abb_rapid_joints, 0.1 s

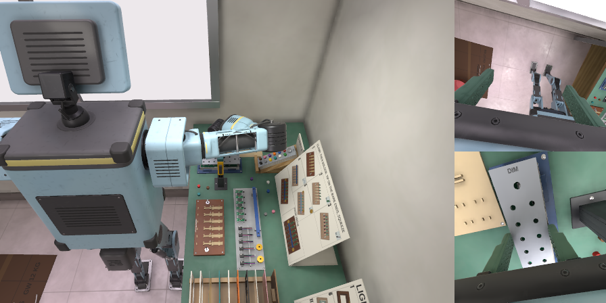R joints 84 81 -113 124 -118 61 -38, 279 -397 58, 4 -2 -100, -100 1 -4, 55. L joints -18 146 38 97 137 -83 36, 417 261 475, 0 0 -100, 0 -100 0, 110. Torso joints 513. Base. Camera -574 -401 1146, 63 -2 -77, -3 -100 0
T_ROB_R: MoveAbsJ [84.4,81.5,-113.2,124.4,-117.9,60.8,-37.9], vmax, fine, tool0;
T_ROB_R: g_MoveTo 54.7;
T_ROB_L: MoveAbsJ [-17.6,145.6,38.4,97.3,137.4,-82.6,35.9], vmax, fine, tool0;
T_ROB_L: g_MoveTo 110.0;
Set_torso [512.9];
Set_base [0.0,0.0,0.0];

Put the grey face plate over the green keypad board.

T_ROB_R: MoveAbsJ [83.5,80.9,-113.6,124.0,-118.9,60.0,-37.3], vmax, fine, tool0;
T_ROB_R: g_MoveTo 44.9;
Set_base [-0.2,0.1,0.0];
